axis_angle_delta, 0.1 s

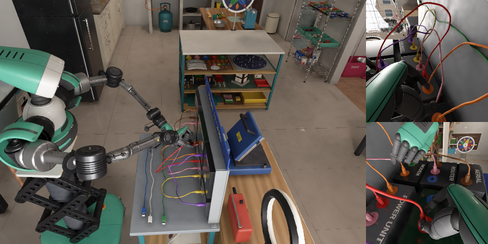R 673 -4 990, 76 -3 -65, 3 100 0, 3, tips 14 34 124, 16 58 126, 6 45 64, -10 42 57, -21 41 52. L 620 129 866, 77 1 -64, -1 100 0, 16, tips 15 -25 124, 15 -69 126, 6 -43 74, -10 -40 66, -21 -39 60. Base. Camera 566 -889 1840, 5 78 -62, 100 -6 2

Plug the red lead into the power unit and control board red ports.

right position: 0.6 -0.1 0.1; rotation: 0.16 -0.40 -0.90 0.3; gripper: 0.0; thumb: 0.1 0.8 -0.2; index: 0.1 -0.8 -0.3; middle: 0.0 0.0 0.0; ring: 0.0 0.1 -0.1; little: 0.0 0.0 0.0
left position: 0.0 0.0 0.0; gripper: 1.6; thumb: 0.0 0.1 0.0; index: 0.0 0.0 0.0; middle: 0.0 0.0 0.0; ring: 0.0 0.0 -0.1; little: 0.0 0.0 0.0
base: 0.0 0.0 0.0
